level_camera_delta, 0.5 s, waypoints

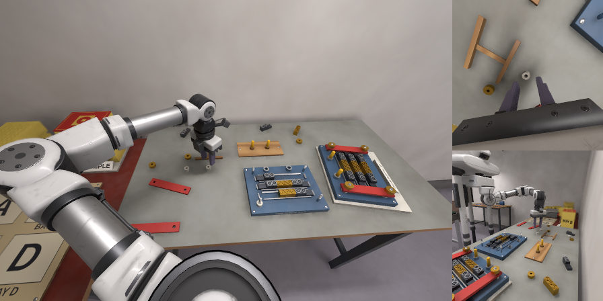R -69 490 440, 1 100 0, 75 -1 -67, 35. Base. Camera 553, 0 71 70, 100 0 0

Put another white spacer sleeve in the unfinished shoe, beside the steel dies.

R497548503501498501500 B500500500
